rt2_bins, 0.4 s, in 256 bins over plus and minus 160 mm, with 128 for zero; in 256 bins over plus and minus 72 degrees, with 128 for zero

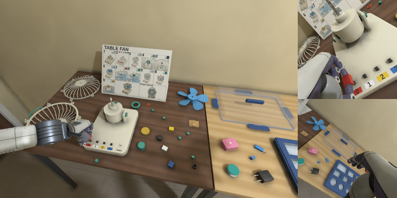R 279 -450 425, 0 0 -100, 100 0 0, 96, tips 15 -12 123, 21 106 124, 4 106 125, -13 107 122, -28 104 102. L 432 343 54, 0 -1 -100, -100 0 0, 10, tips 17 -29 107, 18 -63 109, 6 -45 63, -10 -43 56, -22 -41 51. Base. Head 10 44. Camera 131 14 638, 71 13 -69, 17 -98 0

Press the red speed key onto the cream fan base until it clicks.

0 128 128 128 128 128 128 0 128 128 128 128 128 128 128 128 128 128 128 128 128 128 128 128 128 124 128 128 128 255 128 128 128 128 128 128 128 128 128 128 128 128 128 128 128 128 128 128 128 128
